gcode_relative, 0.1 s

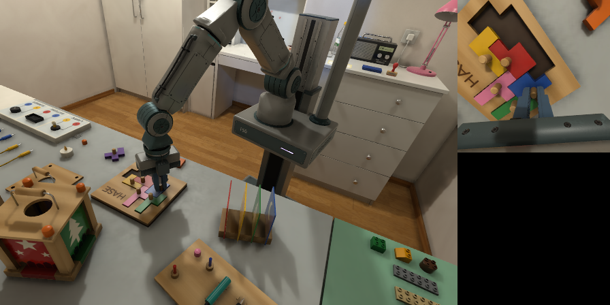R 589 -74 37, 0 0 -100, -94 34 0, 11. Base. Camera 920 379 560, -68 -46 -58, -61 78 10

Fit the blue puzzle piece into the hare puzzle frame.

G91 G1 X0.0 Y0.0 Z0.0 A0.1 B-0.1 C0.0 S26.1
